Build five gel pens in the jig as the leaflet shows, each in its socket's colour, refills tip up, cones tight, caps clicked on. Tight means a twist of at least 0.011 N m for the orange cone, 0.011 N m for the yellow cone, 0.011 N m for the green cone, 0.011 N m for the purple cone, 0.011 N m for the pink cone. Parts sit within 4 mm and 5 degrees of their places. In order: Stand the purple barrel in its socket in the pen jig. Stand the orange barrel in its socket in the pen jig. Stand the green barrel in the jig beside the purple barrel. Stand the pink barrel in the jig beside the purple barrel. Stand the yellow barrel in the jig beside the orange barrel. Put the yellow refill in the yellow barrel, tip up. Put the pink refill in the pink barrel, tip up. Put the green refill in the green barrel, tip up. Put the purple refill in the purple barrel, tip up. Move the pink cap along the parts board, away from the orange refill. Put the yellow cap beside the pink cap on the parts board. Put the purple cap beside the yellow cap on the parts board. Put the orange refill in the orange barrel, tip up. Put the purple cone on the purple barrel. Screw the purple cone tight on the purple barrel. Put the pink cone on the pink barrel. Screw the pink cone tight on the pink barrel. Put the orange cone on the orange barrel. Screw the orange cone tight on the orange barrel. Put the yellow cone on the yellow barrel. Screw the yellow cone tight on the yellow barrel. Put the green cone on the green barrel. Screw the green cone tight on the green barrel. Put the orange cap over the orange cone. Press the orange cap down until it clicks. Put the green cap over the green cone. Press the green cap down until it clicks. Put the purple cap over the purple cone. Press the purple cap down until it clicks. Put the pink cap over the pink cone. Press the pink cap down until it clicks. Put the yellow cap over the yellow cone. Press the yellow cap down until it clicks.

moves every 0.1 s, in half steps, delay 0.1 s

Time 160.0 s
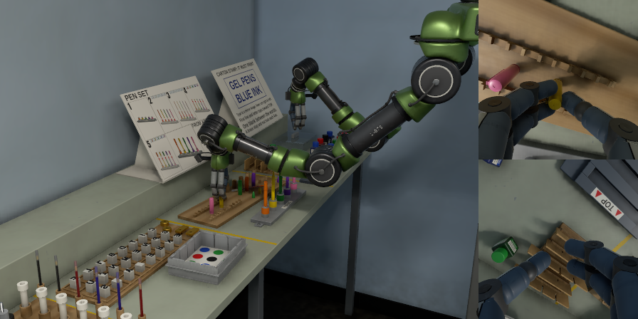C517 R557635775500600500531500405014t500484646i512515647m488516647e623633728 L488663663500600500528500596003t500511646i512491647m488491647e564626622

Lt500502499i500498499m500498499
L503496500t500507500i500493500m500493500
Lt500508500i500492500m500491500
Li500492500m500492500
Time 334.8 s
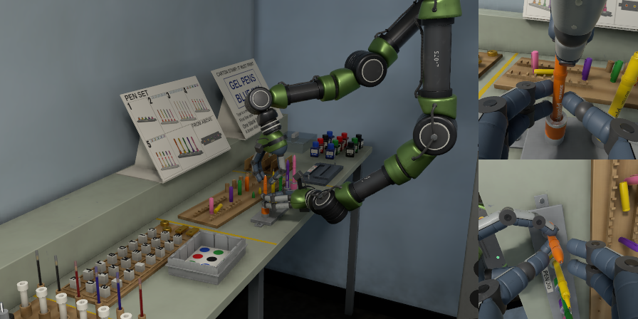C517 R523644644484598507411482542017t500482646i512517647m488516647e598565668 L524660643412517544544500590007t500512646i512488646m488488646e624591580

R500498506501360504500
R498498504501360501500
R497498503503360497500
R494498500505358493500
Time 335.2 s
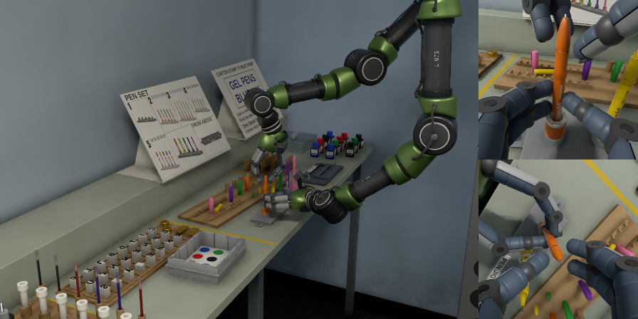C517 R522643645481598492409479463017t500482646i512517647m488516647e597563665 L524660643412517544544500590007t500512645i512488647m488488646e624591580

R493498498509358492500
R494496497510358493500
R497498494514360495500
R500496492516360499500
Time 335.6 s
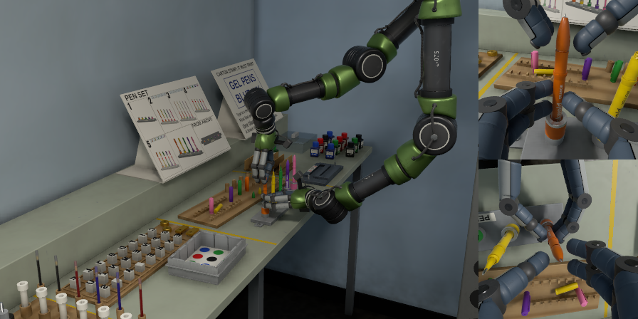C517 R520643644495599485465484408017t500482646i512517647m488516647e596561662 L524660643412517544544500590007t500512645i512488647m488488646e624591580

R503498492517360501500
R505498493515360505500
R506498495514360506500
R506498495511360509500
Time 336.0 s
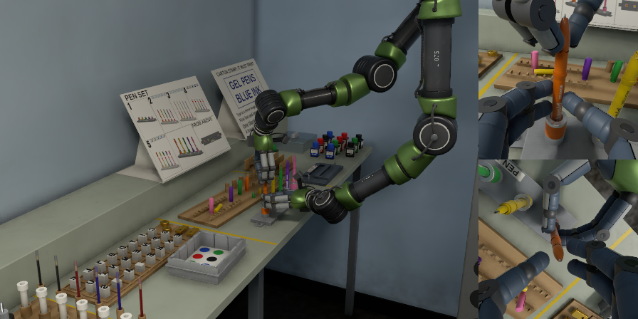C517 R520643643504600494544493411017t500482646i512517647m488516647e604567661 L524660643412517544544500590007t500512645i512488647m488488646e624591580

R509498495507358510500
R510498496502362509500
R510500499500376506500
R507500499498396504500
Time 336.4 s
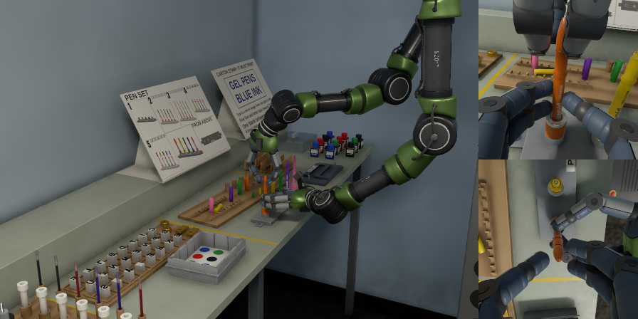C517 R521643642502600500596498471017t500482646i512517647m488516647e617578666 L524659643412517544544500590007t500512645i512488647m488488646e624591580

R506500500498432504500
hold
R503498500499488501500
hold
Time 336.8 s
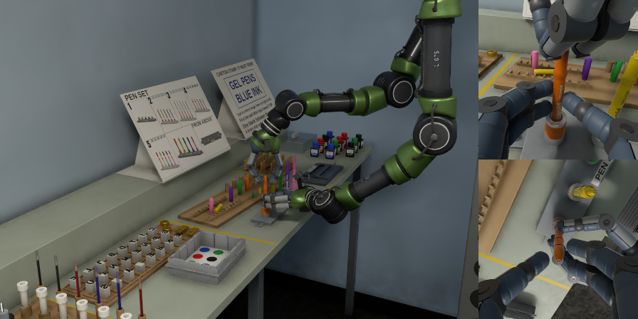C517 R522643642500600501600500509017t500482646i512517647m488516647e621581670 L524660643412517544544500590007t500512645i512488647m488488646e624591580

hold
hold
R504500502t500505500i500494500m500495500
R506500503
Rt500505500i500494500
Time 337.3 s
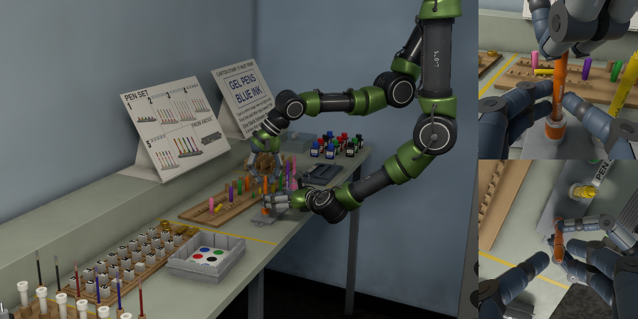C517 R522643642500600500600500510016t500483646i512516647m488516647e621581670 L524660643412517544544500590007t500512645i512488647m488488646e624591580

Rt500505500i500494499m500495500
Rt500505500i500494499m500495500
Rt500501500i500499500m500495500
Rm500495500
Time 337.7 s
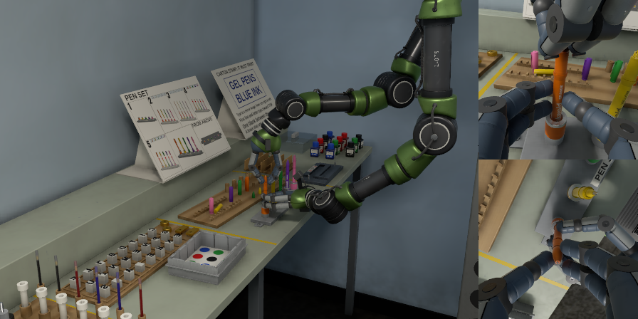C517 R522643642500600500600500509005t500488646i512511647m488510647e622581670 L524660643412517544544500590007t500512645i512488647m488488646e624591580

R503498500500504500500t500504498i500496498m500499499
R500498500500530500500t500507498i500494498m500498499
R497498500500562500500
R496498501499598499500t500505498
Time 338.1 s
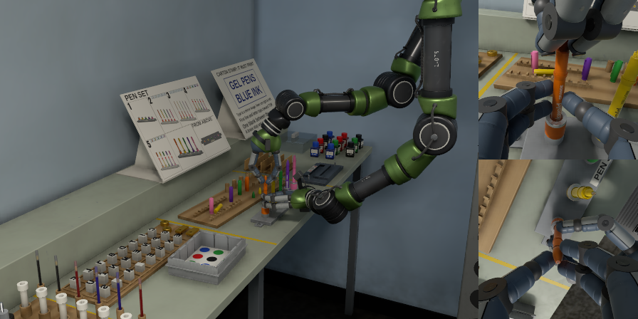C517 R522643642500600500600500505002t500489646i512510647m488506646e621581670 L524660643412517544544500590007t500512645i512488646m488488646e624591580

R494498503499622496500
R494498505497636494500
R495498507496640493500
R497498508493642493500
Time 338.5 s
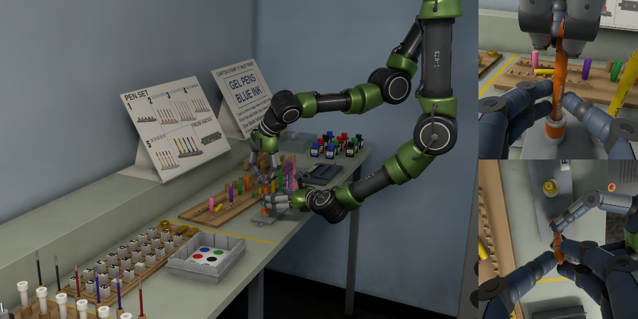C517 R521644642503600498584496445000t500491645i512511647m488505646e615576665 L524659643412517544544500590007t500512645i512488647m488488646e624591580

R501498510489642494500
R504498510487644495500
R507498510486642497500
R508498509486642499500
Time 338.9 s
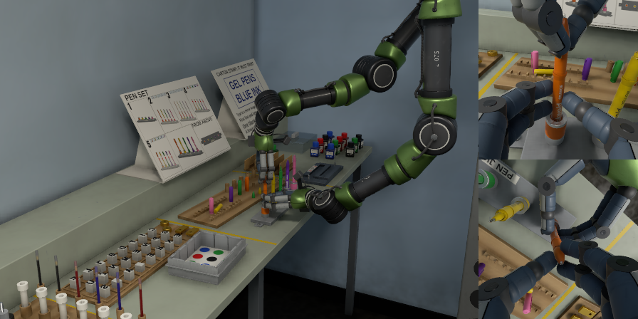C517 R520644644501599489516490402000t500491645i512510647m488505646e602566661 L524660643412517544544500590007t500512645i512488647m488488646e624591580

R511498509487642504500
R511498506488642505500
R513498505493642504500
R513498502496642504500
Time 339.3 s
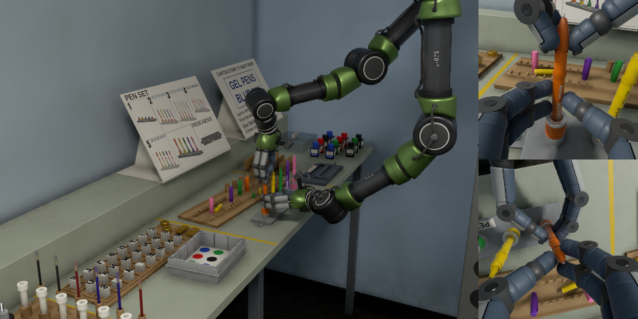C517 R521644644490598486448482417000t500491645i512510648m488505646e597562663 L524660643412517544544500590007t500511645i512488647m488488646e624591580

R513498499499642501500
R511498498500642497500
R509498498499642493500t500502500i500493497
R507498496496642490500
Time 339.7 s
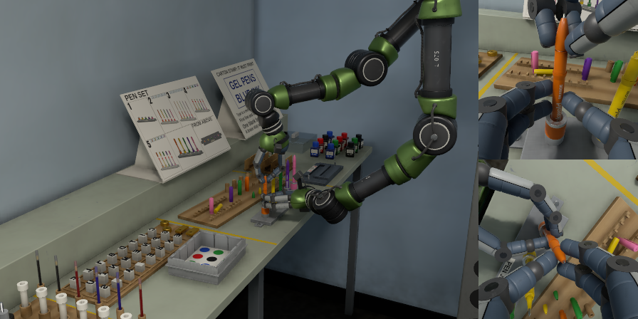C517 R522644645479598497404479483000t500491645i512511648m488505646e598564666 L524660643412517544544500590007t500511645i512488647m488488646e624591580

R506498497493644490500
R506498497491644490500
R504498496488642490500
R503498494485642492500
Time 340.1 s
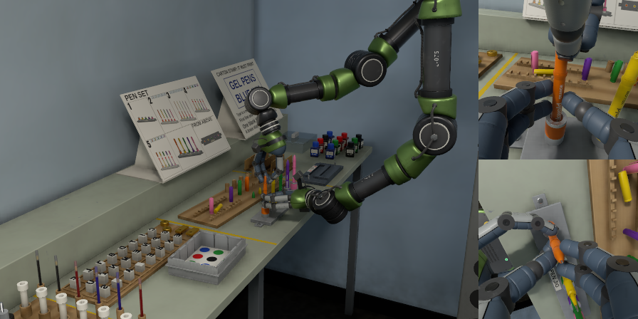C517 R523644644489599511428485568000t500490646i512510647m488505646e599565669 L524660643412517544544500590007t500512645i512488647m488488646e624591580

R502498496483642496500
R502498496484642501500
R500498497487642504500
R500498497488642505500
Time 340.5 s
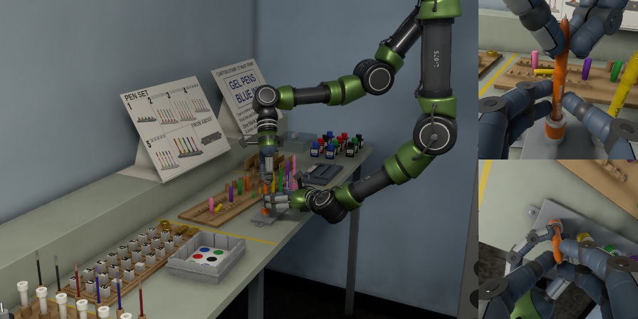C517 R523644643501600506502494600000t500490646i512510647m488505646e607573673 L524660643412517544544500590007t500511645i512488647m488488646e624591580

R499498496493640507500
R499500499495626507500
R499500499500606506500
R497500500501568504500
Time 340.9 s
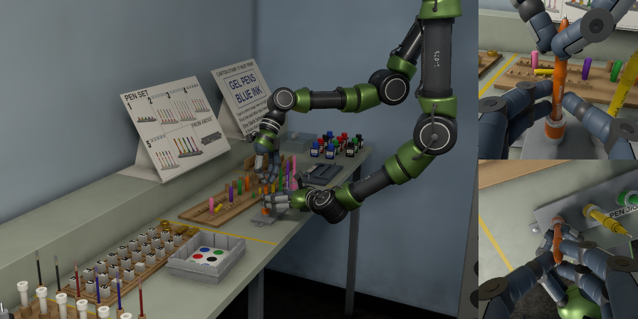C517 R523644642502600500573499568000t500490646i512510647m488505646e619580673 L524659643412517544544500590007t500511645i512488647m488488646e624591580

R500498500501534504500
hold
hold
hold
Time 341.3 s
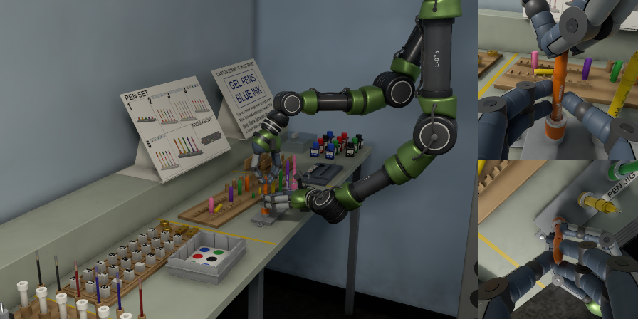C517 R522644642500600499590500543000t500490646i512510647m488505646e622582672 L524660643412517544544500590007t500511645i512488647m488488646e624591580

Ri500496498
Rt500501500i500498500
Rt500499500i500501500m500501500
Rt500498500i500502500m500503500
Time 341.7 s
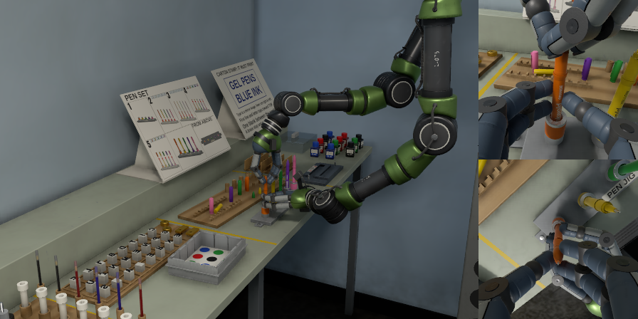C517 R522644642500600500590500543001t500490646i512510647m488505646e622582672 L524659643412517544544500590007t500511645i512488647m488488646e624591580

Rt500496500i500503500m500504500
Rt500495500i500504500m500505500
Rt500494500i500506500m500508501
Ri500504500m500508501
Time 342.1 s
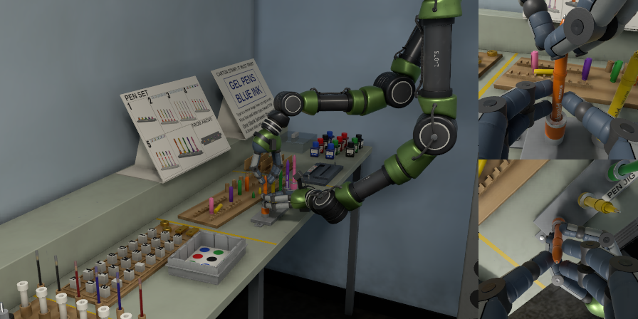C517 R522644642500600500590500543007t500486646i512513647m488508646e622582672 L524660643412517544544500590007t500511645i512488647m488488646e624591580

Rt500498499i500502499
hold
hold
R503500500501496499500
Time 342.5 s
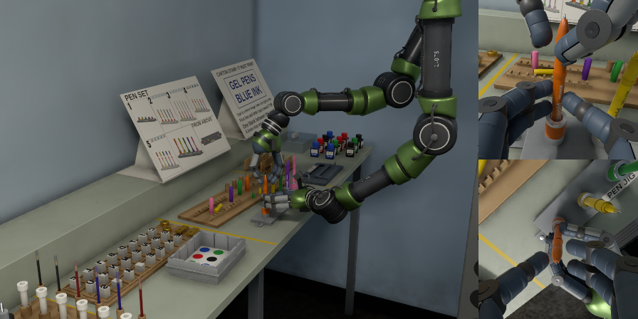C517 R522644642500600500590500543017t500482645i512516646m488516647e622582672 L524659643412517544544500590007t500511645i512488647m488488646e624591580

R503500500501486499500
R503498500501460499500
R503498500500432500500
R503496503500400500500
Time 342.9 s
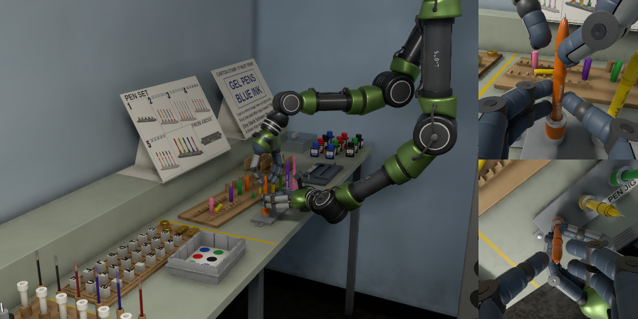C517 R523644642501600501584499555017t500482645i512516646m488516647e621581672 L524660643412517544544500590007t500511645i512488647m488488646e624591580

R504498504500378500500
R505496506500362500500
R505498506501358499500
R504496504507356499500
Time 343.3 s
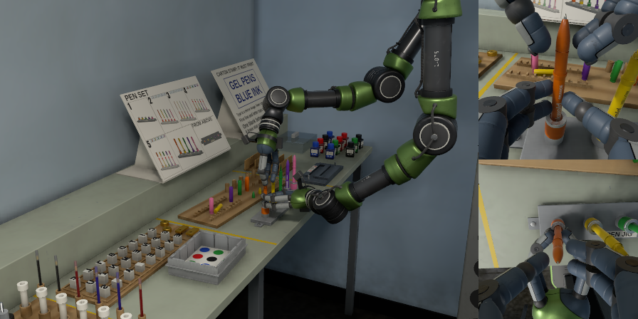C517 R523644643500600502529498596017t500482645i512516646m488516647e614578674 L524660643412517544544500590007t500511645i512488647m488488646e624591580

R504498504511358500500
R504496504514358503500
R504498504517358506500
R503498506515358511500
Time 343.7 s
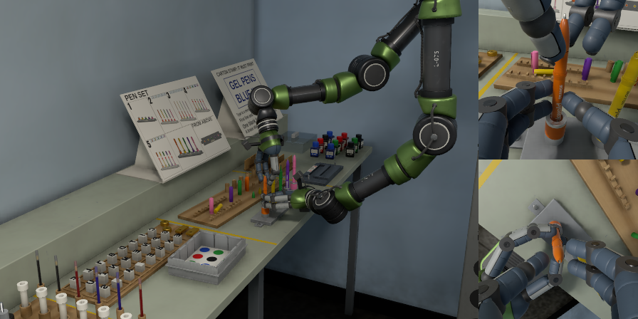C517 R523644644496600507458492591017t500482645i512516646m488516647e602568672 L524660643412517544544500590007t500511645i512488647m488488646e624591580

R503498506514358512500
R503498506508358512500
R500498506505358509500
R498498504501356504500
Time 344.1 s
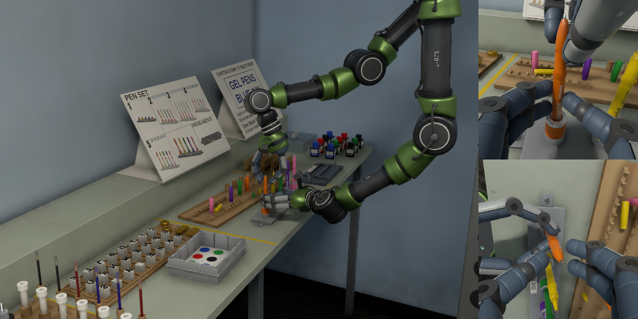C517 R523644645481598504404481520017t500482645i512516646m488516647e597563667 L524660643412517544544500590007t500511645i512488647m488488646e624591580

R496498504501356501500
R496498501503356494500
R494496500506358492500
R494496497512358489500
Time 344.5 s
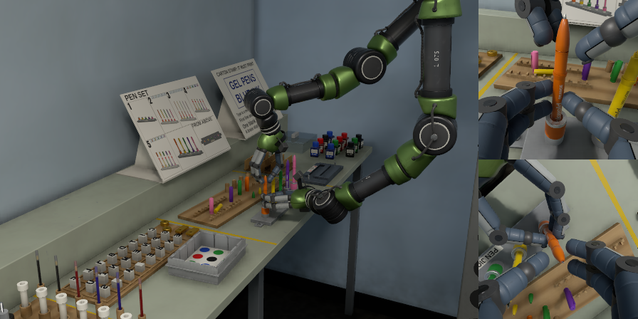C517 R521644645484598489421481442017t500482645i512516646m488516647e596562664 L524660643412517544544500590007t500511645i512488647m488488646e624591580

R497496494516358491500
R499496493520358495500
R502498493520358498500
R503498492518358502500
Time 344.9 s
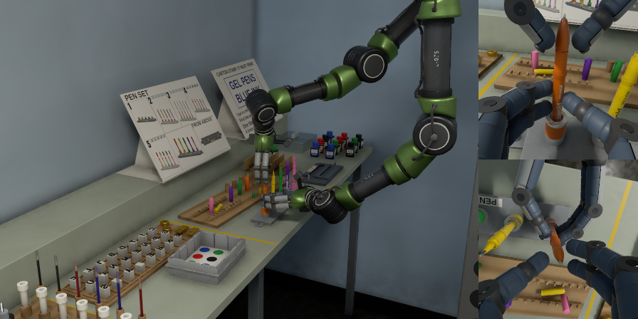C517 R520644644499600490489490401017t500482645i512516646m488516647e596560660 L524660643412517544544500590007t500511645i512488647m488488646e624591580

R506498492515358505500
R507498493511358506500
R509500495505360506500
R507500496503374506500
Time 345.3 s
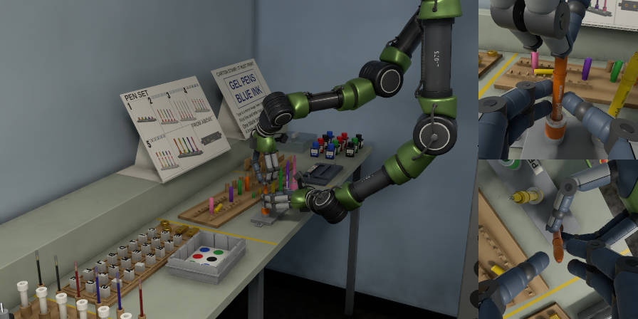C517 R521643643502600499566498425017t500482645i512516646m488516647e608571661 L524660643412517544544500590007t500511645i512488647m488488646e624591580

R509500498500394506500
R504498499498432504500
R503498500499464501500
R503498500499488501500
